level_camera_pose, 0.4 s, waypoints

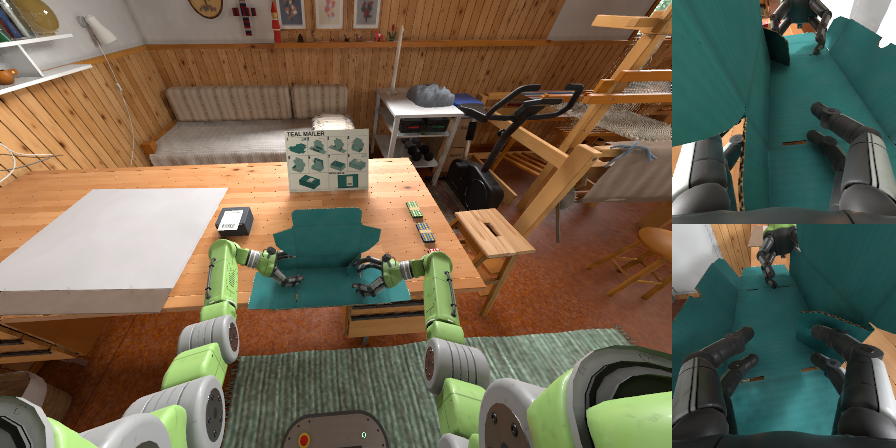R 77 680 421, -90 42 10, 10 0 99, 63, tips 18 -41 147, 18 38 146, -18 40 146, -18 -40 147. L -130 684 455, 90 44 4, -1 11 -99, 60, tips 18 37 147, 18 -39 147, -18 -37 147, -18 37 146. Base. Head -4 45. Camera 1573, 0 70 71, 100 0 0
R519670355410542510510500599063t500500500i500500500m500500500r500500500 L468671364590544504499511401060t500500500i500500500m500500500r500500500 B500500500 E500500

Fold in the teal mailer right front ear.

R543670351410542495494498600042t500512500i500489500m500488500r500512500 L468674363589545504498514401044t500500499i500505500r500495501
